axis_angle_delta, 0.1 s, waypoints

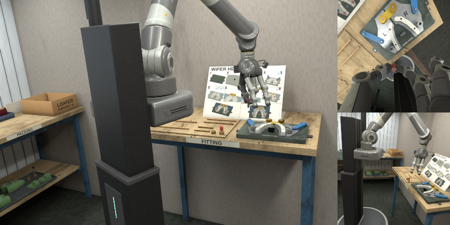R 516 -45 181, -2 -3 -100, -35 -94 3, 8, tips 0 -17 175, 30 95 176, 0 14 178, -30 95 176. Base. Camera -561 -864 523, 59 76 -27, 77 -63 -9

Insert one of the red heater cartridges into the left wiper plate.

position: 2.6 -0.5 -5.8; rotation: -0.54 -0.22 0.81 1.0; gripper: 0.0; thumb: 0.0 2.9 -1.7; index: 0.0 0.1 -0.1; middle: 0.0 -4.7 -3.1; ring: 0.0 0.0 0.0
base: 0.0 0.0 0.0
